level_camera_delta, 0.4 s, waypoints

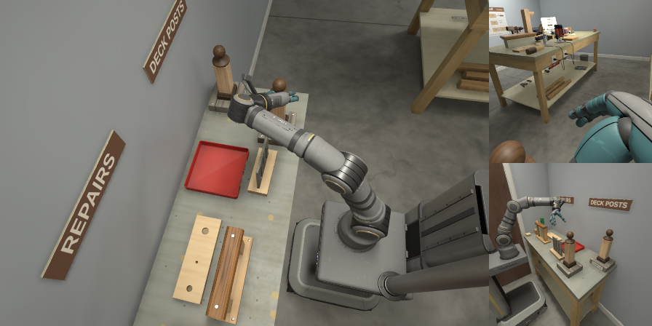R 58 737 614, 5 67 74, 100 0 -7, 80, tips 13 -7 104, 18 86 105, 3 86 105. Base. Camera 1879, -7 89 45, 100 8 0

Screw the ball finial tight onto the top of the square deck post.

done
